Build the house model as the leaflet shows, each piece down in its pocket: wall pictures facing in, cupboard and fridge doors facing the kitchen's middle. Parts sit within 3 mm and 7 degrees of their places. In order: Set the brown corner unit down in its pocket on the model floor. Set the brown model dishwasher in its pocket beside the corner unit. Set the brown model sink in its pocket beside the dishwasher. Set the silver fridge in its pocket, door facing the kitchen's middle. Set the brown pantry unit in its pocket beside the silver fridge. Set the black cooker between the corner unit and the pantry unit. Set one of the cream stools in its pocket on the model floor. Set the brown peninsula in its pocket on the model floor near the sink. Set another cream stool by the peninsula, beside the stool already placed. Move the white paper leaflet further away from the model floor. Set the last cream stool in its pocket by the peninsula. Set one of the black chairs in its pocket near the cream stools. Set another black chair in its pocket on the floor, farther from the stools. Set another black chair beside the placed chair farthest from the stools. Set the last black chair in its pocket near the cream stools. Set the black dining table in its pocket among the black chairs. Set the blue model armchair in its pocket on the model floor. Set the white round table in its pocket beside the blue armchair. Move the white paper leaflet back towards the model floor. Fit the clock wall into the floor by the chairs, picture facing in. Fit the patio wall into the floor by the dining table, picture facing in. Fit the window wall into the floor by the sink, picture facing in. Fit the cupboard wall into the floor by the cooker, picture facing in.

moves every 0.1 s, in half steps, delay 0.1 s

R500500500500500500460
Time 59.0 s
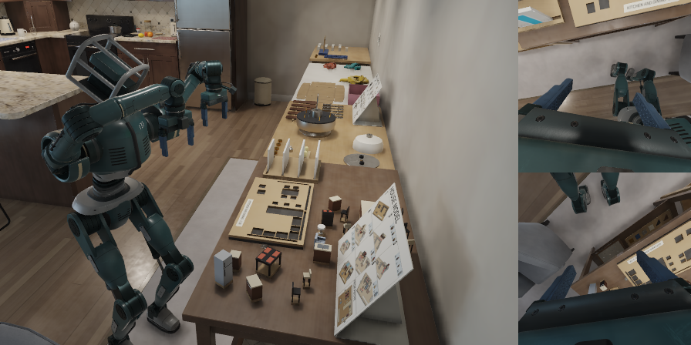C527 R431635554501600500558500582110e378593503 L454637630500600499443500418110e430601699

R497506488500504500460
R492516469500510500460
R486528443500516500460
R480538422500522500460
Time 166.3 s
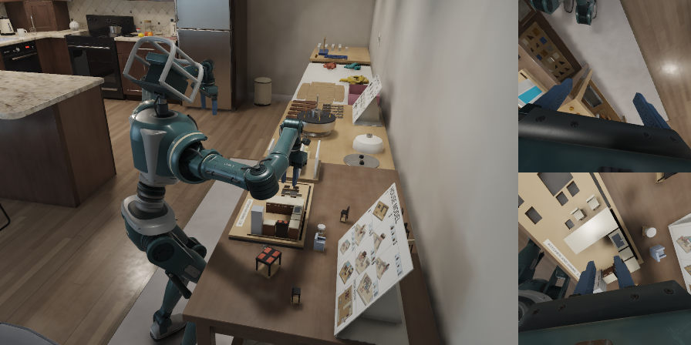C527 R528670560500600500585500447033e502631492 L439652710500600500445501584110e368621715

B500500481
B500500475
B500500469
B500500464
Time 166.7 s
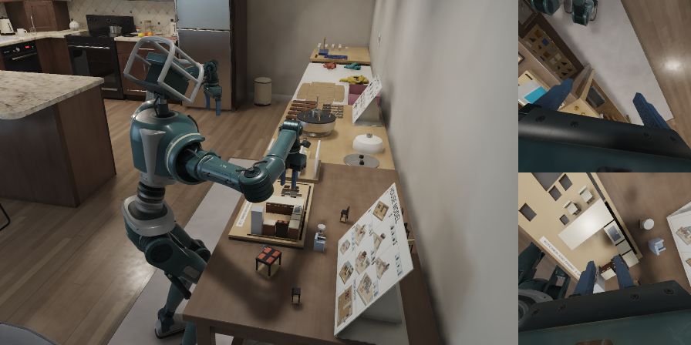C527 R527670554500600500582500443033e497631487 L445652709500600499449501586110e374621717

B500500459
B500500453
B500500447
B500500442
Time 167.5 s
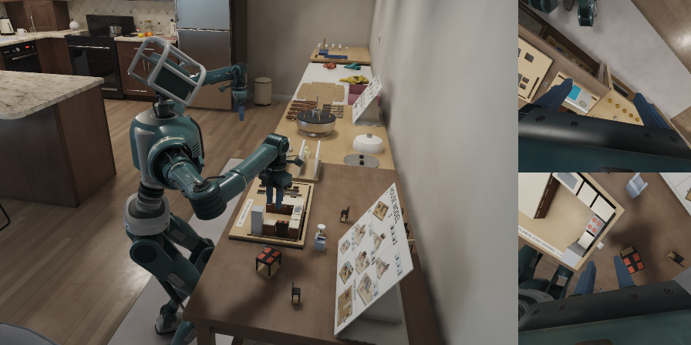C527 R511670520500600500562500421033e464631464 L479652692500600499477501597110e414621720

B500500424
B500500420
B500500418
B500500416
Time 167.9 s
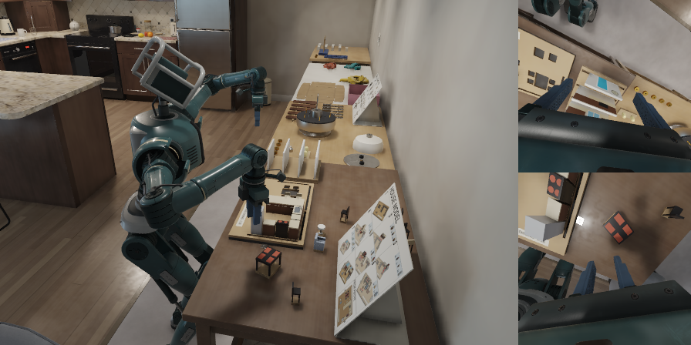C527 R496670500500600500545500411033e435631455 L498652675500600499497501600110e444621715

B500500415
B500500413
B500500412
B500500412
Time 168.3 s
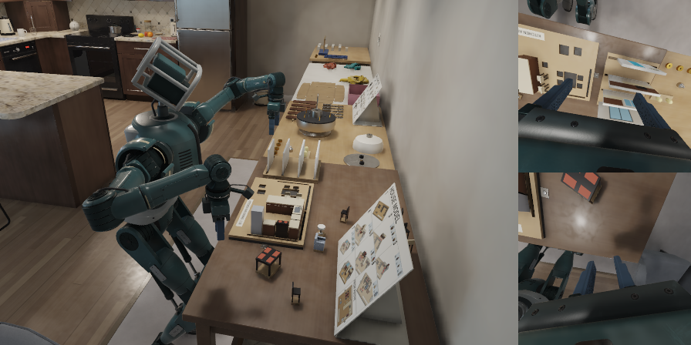C527 R468670478500600500518500402033e400631452 L519652646500600500525501597110e475621702

B500500412
B500500414
B500500415
B500500416
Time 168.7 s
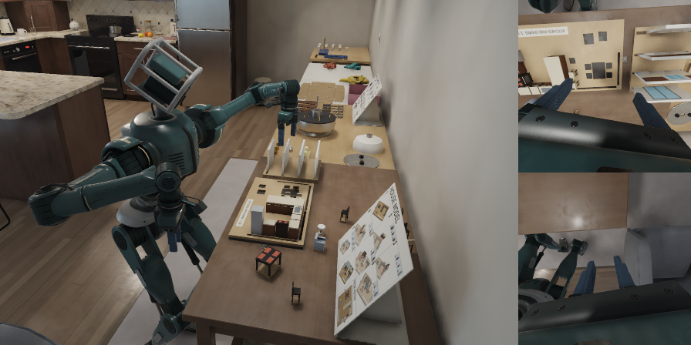C527 R438670466500600500492500400033e366631458 L530652615499600500549500587110e502621680

B500500418
B500500420
B500500423
B500500426
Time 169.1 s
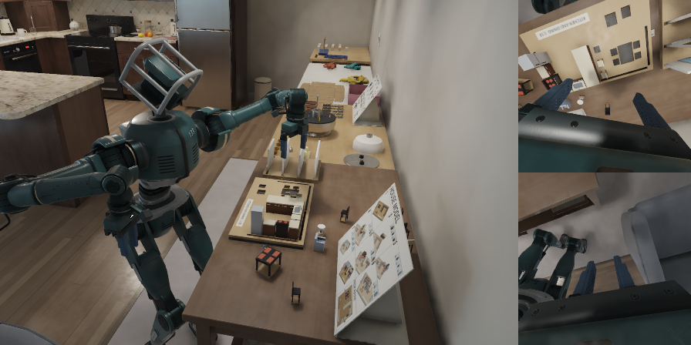C527 R408670462500600500469500405033e336631471 L533652584499600500568500573110e521621654

B500500430
B500500434
B500500437
B500500442
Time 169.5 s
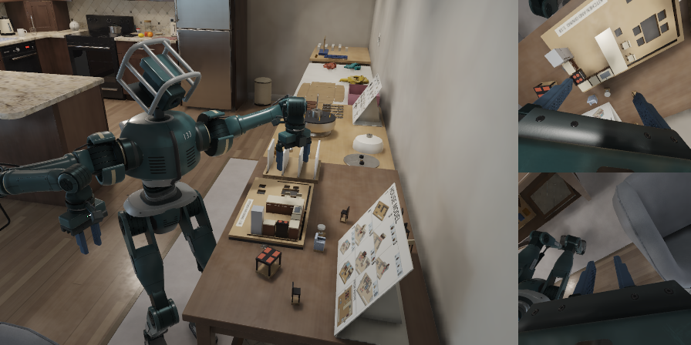C527 R381670464500600500449500414033e313631489 L530652557499600500582500557110e533621629

B500500447
B500500453
B500500458
B500500463
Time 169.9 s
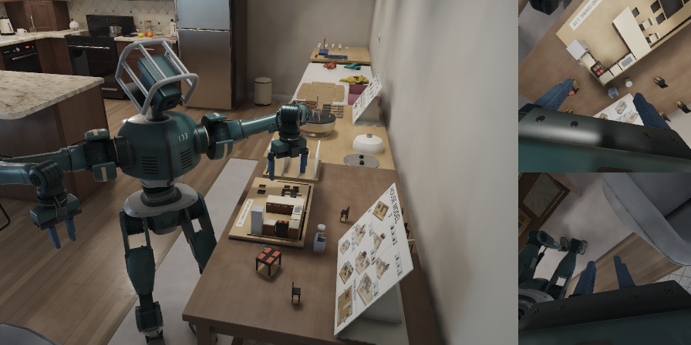C527 R362670470500600500436500423033e298631505 L523652538499600500590500543110e538621608

B500500469
B500500475
B500500481
B500500488
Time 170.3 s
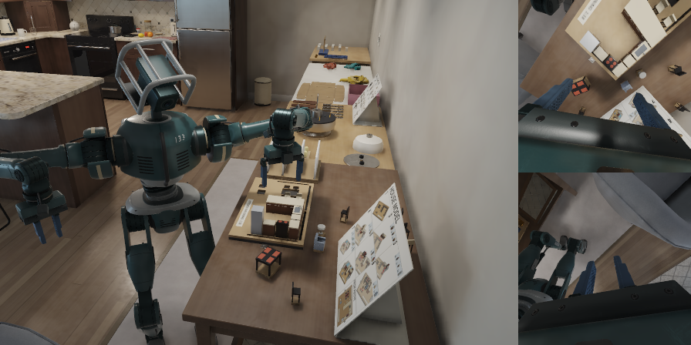C527 R351670474500600500429500429033e291631515 L518652527500600500594500534110e539621595

B500500494
hold
hold
L504500500498500501460
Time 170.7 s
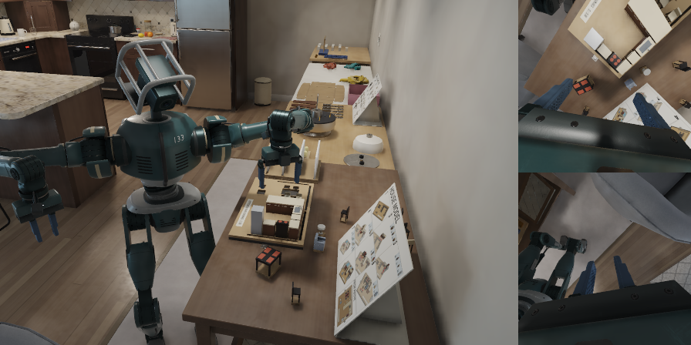C527 R348670476500600500428500431033e289631518 L517652524500600500595500532110e539621592

L523502504491502504460
L546506508480502508460
L573508510466504513460
L593510513459506516460
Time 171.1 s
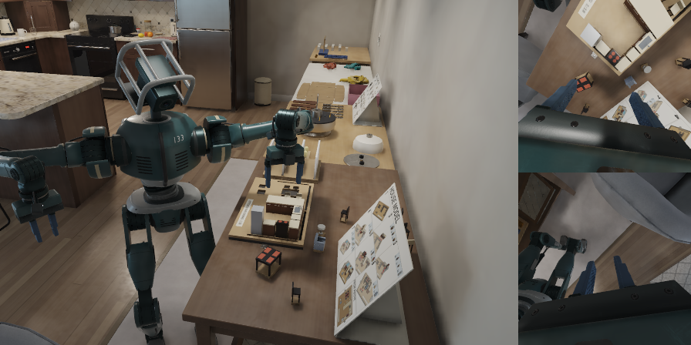C527 R348670476500600500428500431033e289631518 L521652525497600493595505531091e540624597

L605510515453506516464
L609508515451506517500
L612508516450506515500
L611506514450506515500
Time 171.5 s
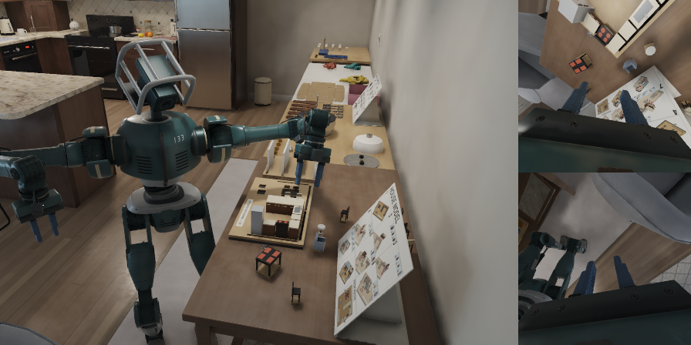C527 R349670476500600500428500431033e289631518 L543654528484591462594526522055e539638615

L609506515450506515500
L610504517448504514500e491522516
L611502519448504514500e499510498
L608502518449504513500
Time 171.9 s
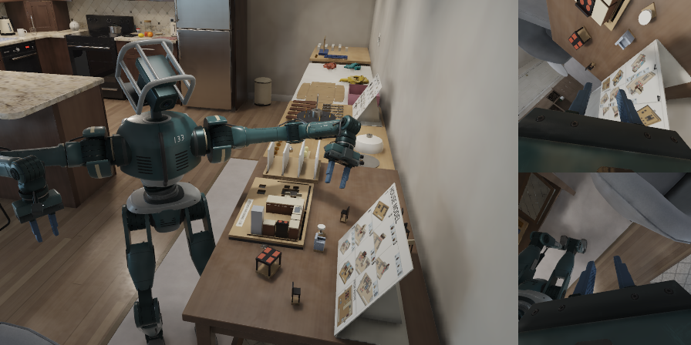C527 R348670476500600500428500431033e289631518 L566655531472568433590542506046e536644622

L594508515457502510500
L578514512465502509500
L564522509471502507500
L548542503476500505500
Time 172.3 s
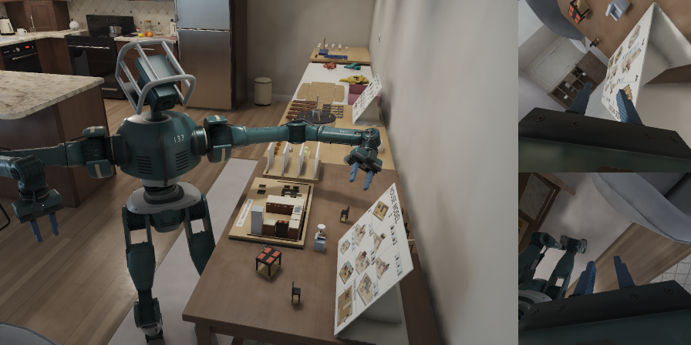C527 R349670476500600500428500431033e289631518 L585656535466544417586549491046e539640615

L531562496484498502500
L514570492
L502568493
L497560493
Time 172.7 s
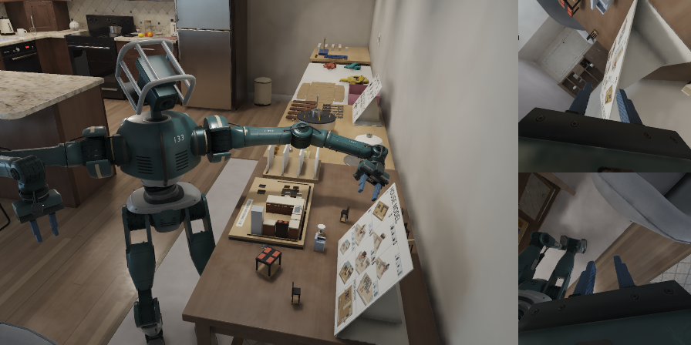C527 R349670476500600500428500431033e289631518 L594667535465530412585550483046e541640602

L498548494
L500526496
L499508498
hold
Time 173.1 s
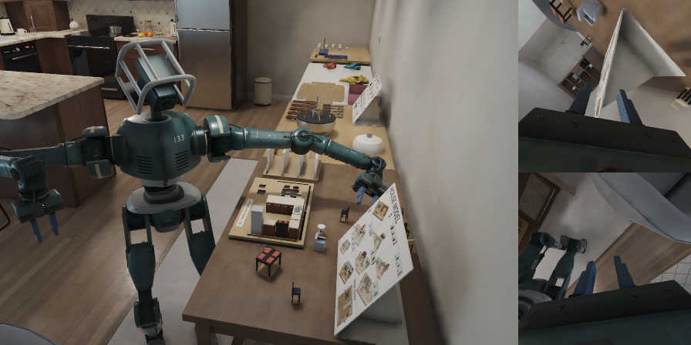C527 R349670476500600500428500431033e289631518 L594679534465530411585550484046e542644598

hold
L501500502500500500500
hold
L500500500
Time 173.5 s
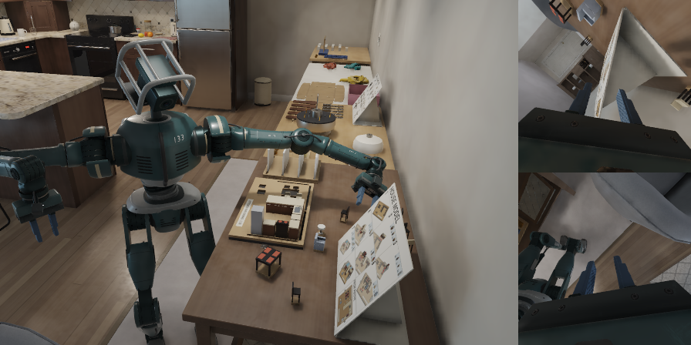C527 R349670476500600500428500431033e289631518 L593679534465530411585550484046e542644598

hold
hold
L497506482500502500481
L492512464
L487516451
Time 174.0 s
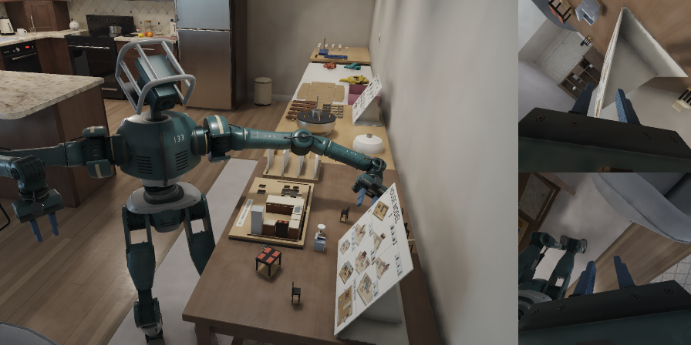C527 R349670476500600500428500431033e289631518 L593679531464530412585550483036e542644597

L485516450
L483516451
L482516453
L483514457
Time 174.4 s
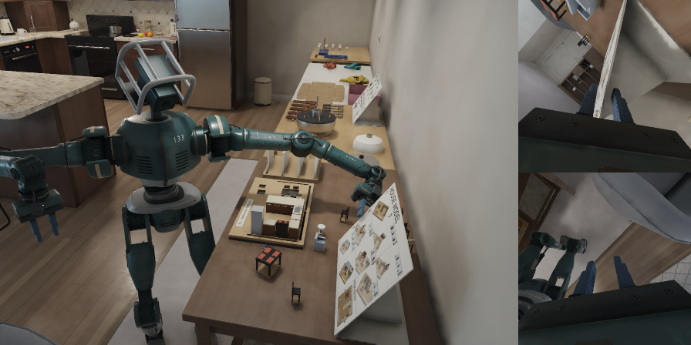C527 R349670476500600500428500431033e289631518 L590683521464530412585550483027e542644594

L485512463
L491508478
hold
L500500500
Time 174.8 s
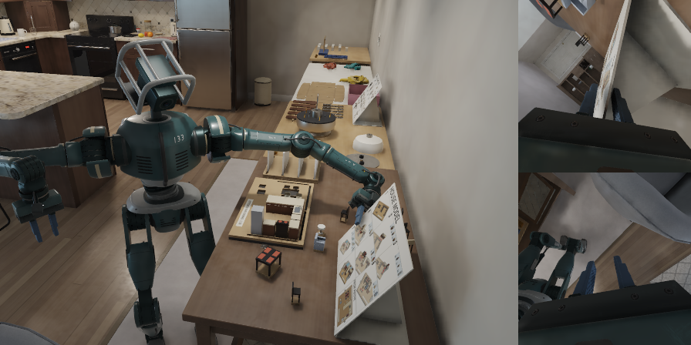C527 R349670476500600500428500431033e289631518 L587685515464530412585550483027e542644592

hold
L500500500500500500494
hold
L500500500500500500494
hold
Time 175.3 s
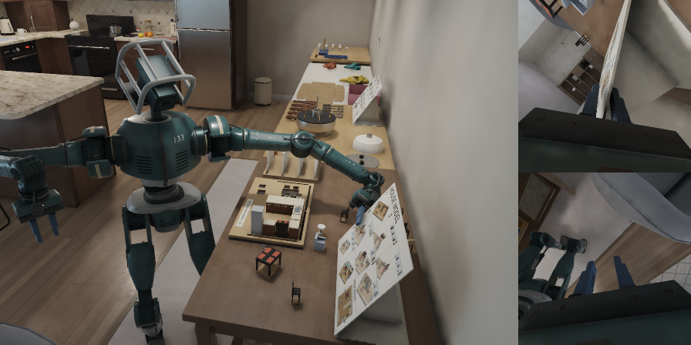C527 R349670476500600500428500431033e289631518 L587685515464530412585550483021e542644592

L500500500500500500494
hold
L500500500498500501497
hold
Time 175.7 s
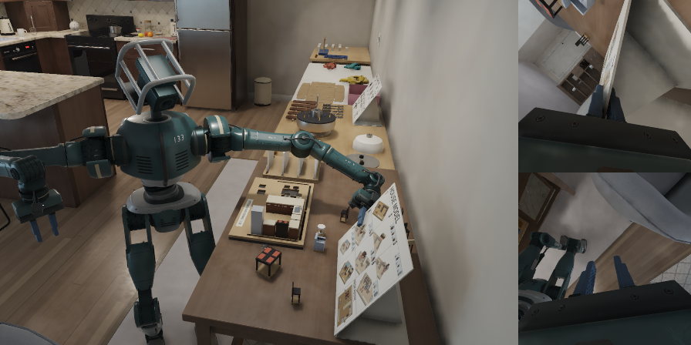C527 R349670476500600500428500431033e289631518 L587685515464530412585550483009e542644592

L500500500500500500497
hold
hold
L500480500499500498504
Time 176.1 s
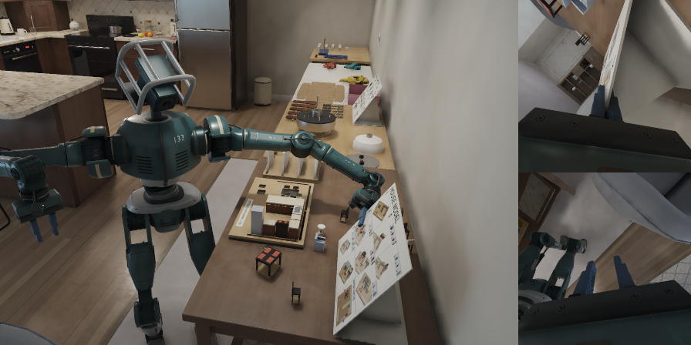C527 R349670476500600500428500431033e289631518 L587685515464529411585550483003e542644592

L499460496
L495448476
L487452449
L480470422
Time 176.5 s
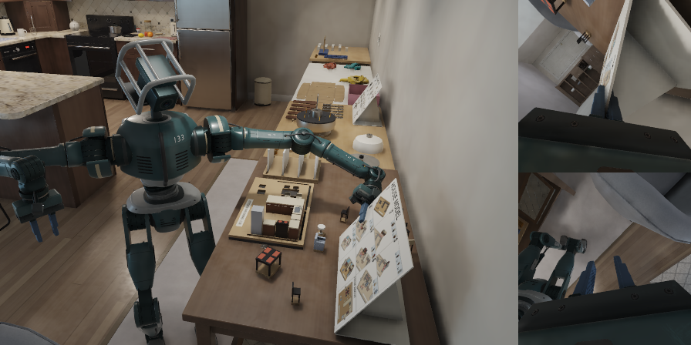C527 R349670476500600500428500431033e289631518 L587679513465532412585550484003e542641594

L478490406
L477504404
L479508414
L485514439
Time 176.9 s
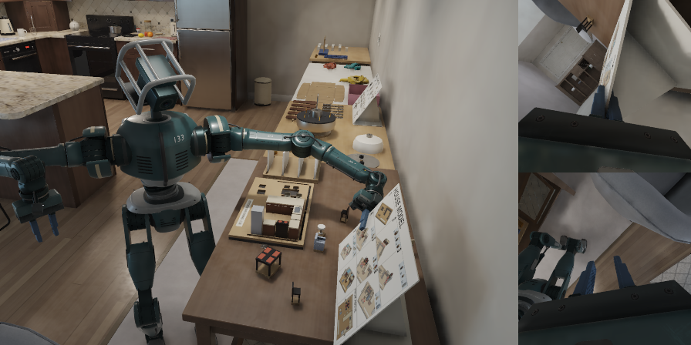C527 R349670476500600500428500431033e289631518 L583676497465531412585550483003e541641584

L491518465
L497512486
hold
hold
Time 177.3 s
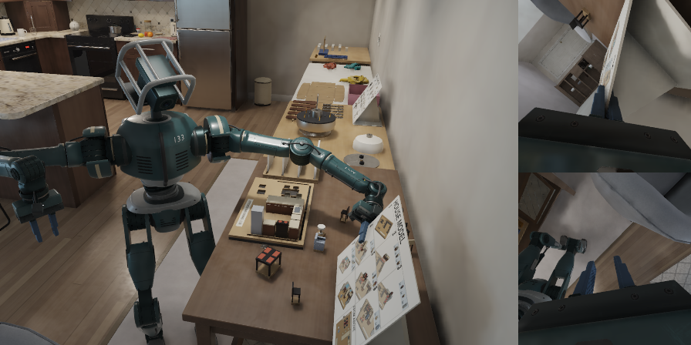C527 R349670476500600500428500431033e289631518 L580680486465531412585550483003e539644575

L500498500494500500500
L500498500
hold
hold
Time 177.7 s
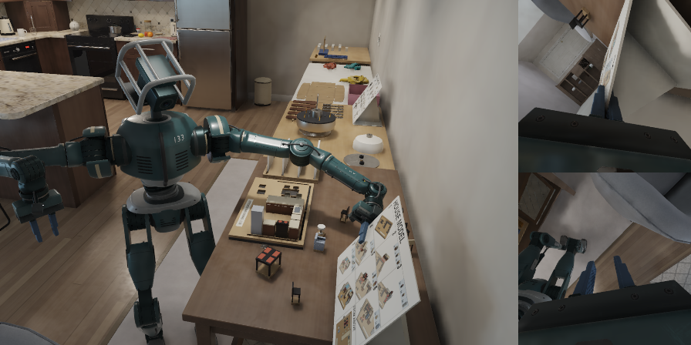C527 R349670476500600500428500431033e289631518 L580680485465530411585550483003e539645575

hold
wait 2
L498496501
hold
L500496500
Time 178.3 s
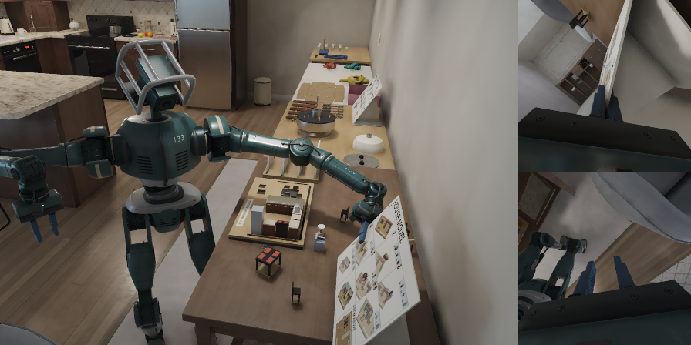C527 R349670476500600500428500431033e289631518 L580680486465530411585550483003e539644575

hold
hold
L498512501496498501500
L498526501
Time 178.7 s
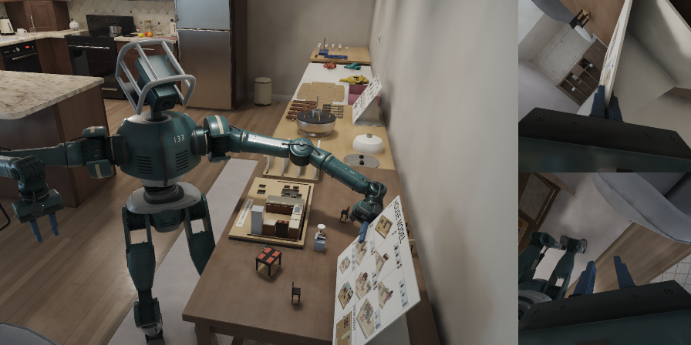C527 R349670476500600500428500431033e289631518 L580680486465530411585550483003e539644575

L499530503
L498520501
hold
hold
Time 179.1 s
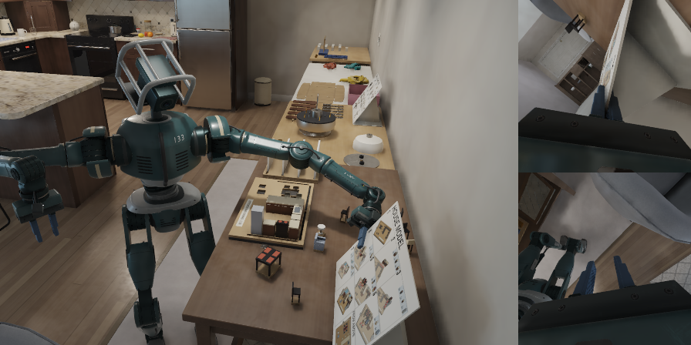C527 R349670476500600500428500431033e289631518 L580685486465529411585550483003e539648574

hold
L500502500
hold
hold
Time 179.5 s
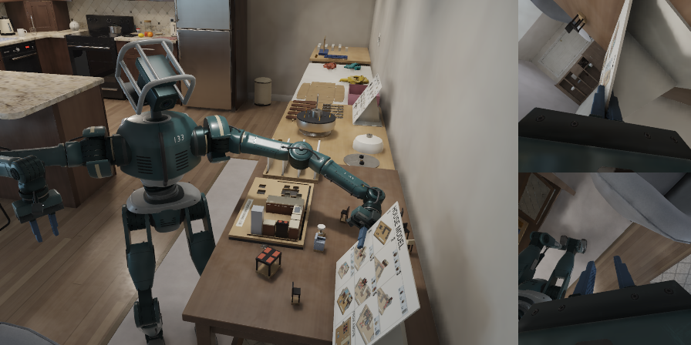C527 R348670476500600500428500431033e289631518 L580685486465529411585550483003e539648574

L500502500502500499527
hold
hold
hold
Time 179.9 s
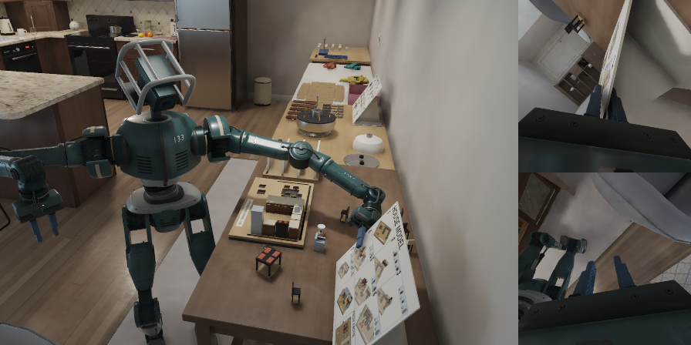C527 R349670476500600500428500431033e289631518 L580685486465530411585550484017e539647574

hold
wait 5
L499502498
hold
hold
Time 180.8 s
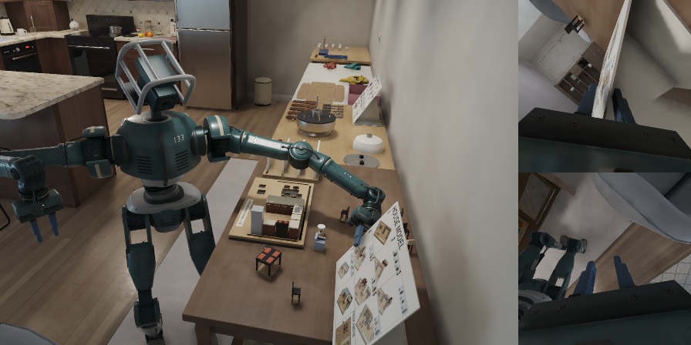C527 R349670476500600500428500431033e289631518 L580685486465530411585550484030e539648574

hold
L509492522
L518484547
L527478569
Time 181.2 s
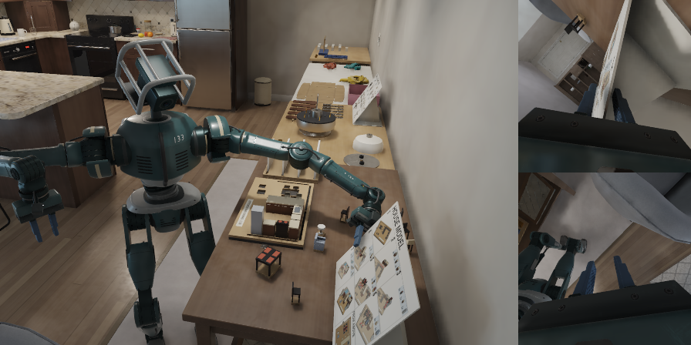C527 R349670476500600500428500431033e289631518 L580685486465530411585550484030e539647575

L527474575
L520462567500502496500
L504454554504504488500
L474468538511510472500
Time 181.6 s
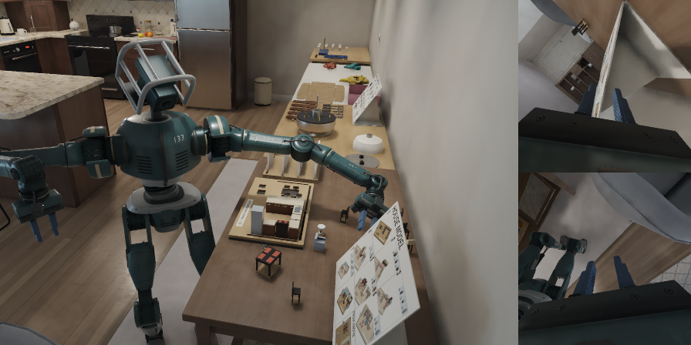C527 R349670476500600500428500431033e289631518 L586679501466530411585549484030e541644586

L447486529515516457500
L431494527516522447500
L424498530519530439500
L417500530523536437500
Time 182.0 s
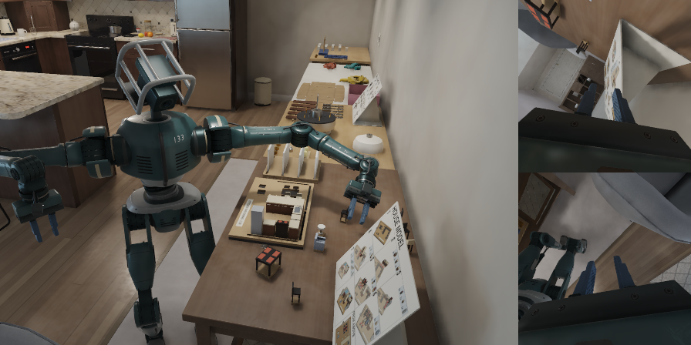C527 R349670476500600500428500431033e289631518 L577674509468547418594526478030e541638605

L415500531525540439500
L417500535527542442500
L418498537528546446500
L420498536529550448500
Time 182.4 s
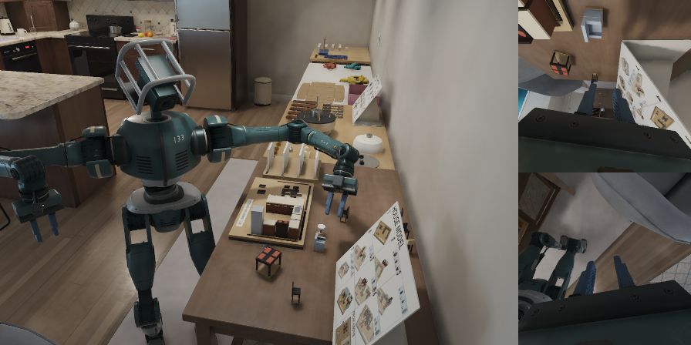C527 R348670476500600500428500431033e289631518 L559674515475573436588490453030e538641616

L419496534529552452500
L418494537531554458500
L418494537535556463500
L420494536536558466500
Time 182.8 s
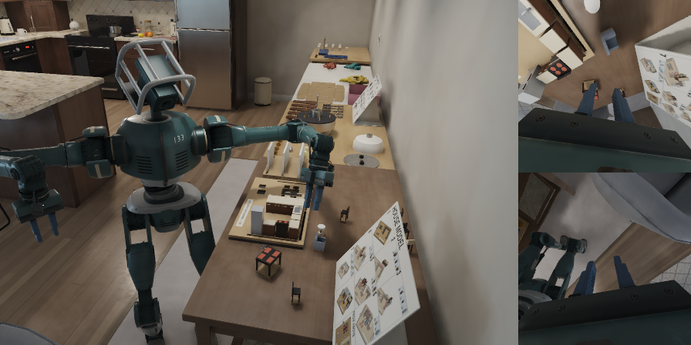C527 R349670476500600500428500431033e289631518 L542673523485591461557476422030e538640616

L417492535538560472500
L424492532536556477500
L437492527531546486500e505466453
L456496519522532491500e502470467
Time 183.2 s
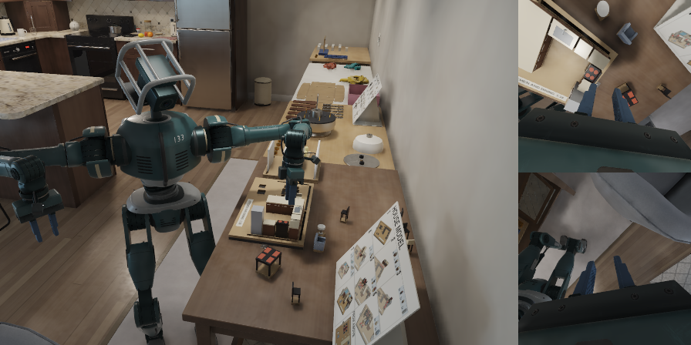C527 R349670476500600500428500431033e289631518 L526671530495599487520488403030e540635607

L478496511511516496500e500482485
hold
hold
hold
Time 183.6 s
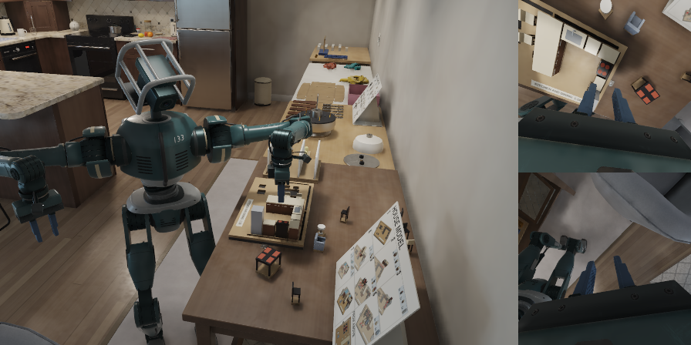C527 R348670476500600500428500431033e289631518 L519670533501600500500500400030e541631603

B500500502
B500500508
B499501518
B499502529
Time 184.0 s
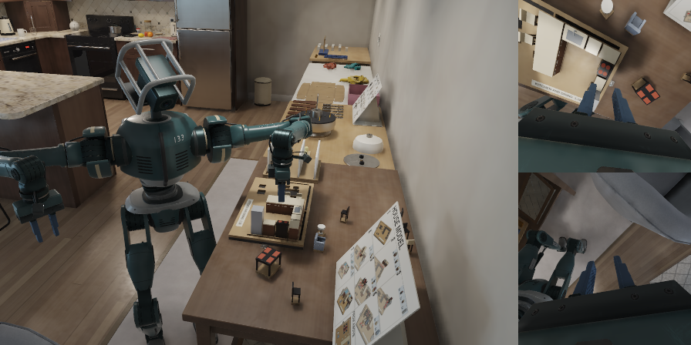C527 R349670475500600500428500430033e290631517 L519670534500600500501500400030e540631604

B498503540
B498503549
B498503557
B498503564
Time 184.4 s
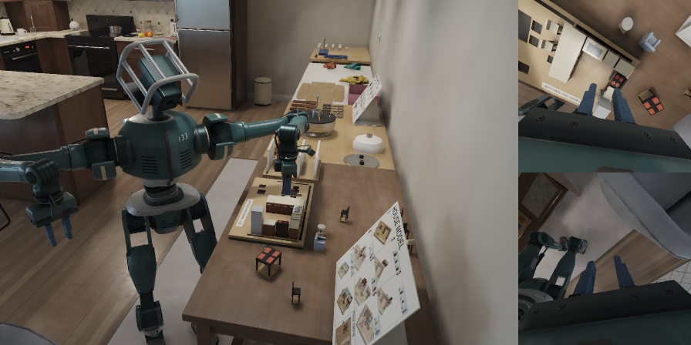C527 R363670471500600500436500423033e299631506 L525670548500600500512500401030e539631620

B497504570
B496504575
B496504579
L500500500 B497504582
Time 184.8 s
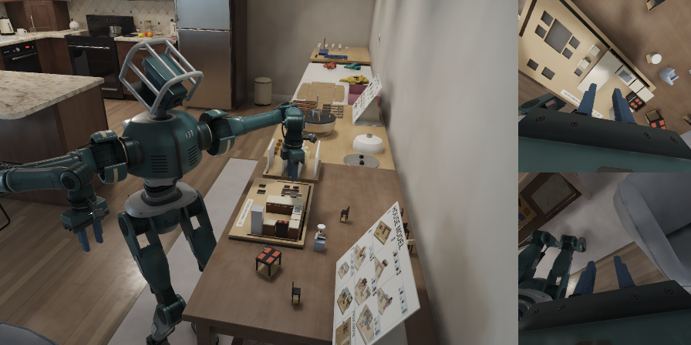C527 R388670466500600500453500412033e319631487 L532670574500600500532500405030e530631648

B497505583
B497505582
B497504579
B497504576
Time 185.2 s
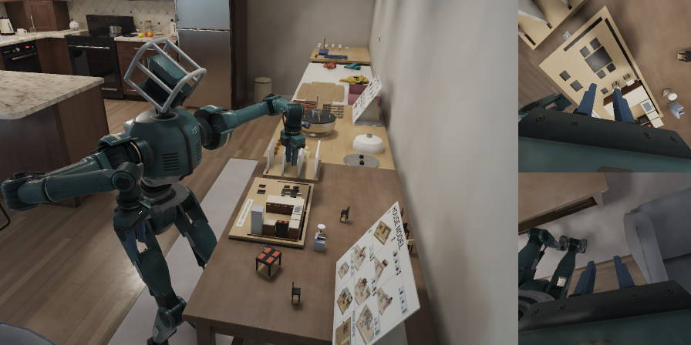C527 R420670467500600500476500403033e347631471 L533670607500600500554500416030e513631678

B497504572
B497504566
B497503559
B498503550
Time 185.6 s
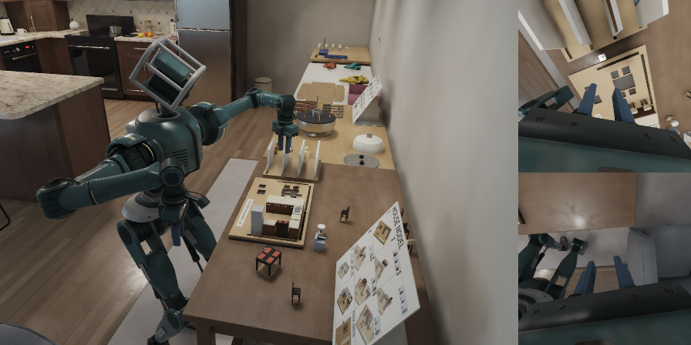C527 R446670475500600500497500400033e374631463 L527670636500600500571500429030e493631700

B499502541
B499502532
B499501522
B499501511
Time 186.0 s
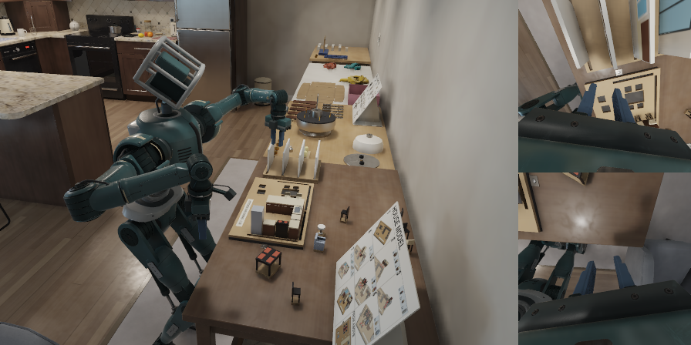C527 R461670482500600500510500400033e391631461 L520670652500600500579500439030e478631712

B500500506
B500501510
B501501520
B501502531
